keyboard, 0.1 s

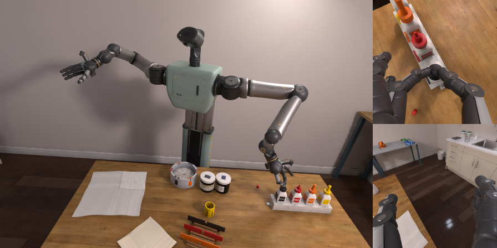R -601 398 1177, -56 34 -75, -81 -3 59, 126, tips 0 -75 145, 23 74 147, 0 74 147, -23 74 147. L 568 838 893, 51 81 -27, -55 7 -83, 7, tips 0 13 144, 23 -78 145, 0 -12 145, -23 -78 145. Base. Camera 1007, 2 49 87, 100 -5 0

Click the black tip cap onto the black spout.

L> x7 thumb 0 -2 -1 middle 0 4 -2
